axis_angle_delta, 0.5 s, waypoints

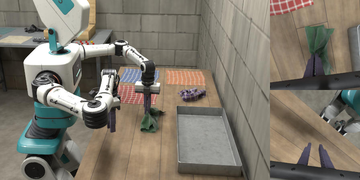R 311 -144 102, 1 0 -100, -42 91 0, 30. L 485 103 55, 0 0 -100, 99 -16 0, 3. Base. Camera 432 -1441 876, -1 91 -41, 100 1 0

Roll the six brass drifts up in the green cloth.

right rotation: 0.00 0.25 0.97 0.7
left position: 0.1 0.0 -0.7; rotation: 0.87 0.44 0.22 0.2; gripper: 0.5
base: 0.0 0.0 0.0
